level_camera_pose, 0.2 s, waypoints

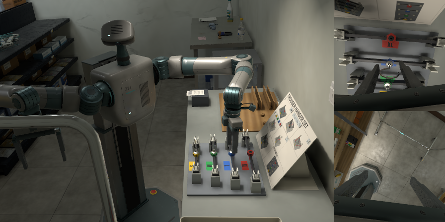R -509 691 978, 0 100 0, -97 0 -26, 128. L 233 852 1228, 0 100 0, 14 0 -99, 60. Base. Camera 974, -4 47 88, 100 8 0
R373673494500600500403500474128 L558713557500600500514500401060 B500500500

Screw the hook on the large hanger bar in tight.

R373673494500600500404500473128 L558713557500600500567500426026 B500499499
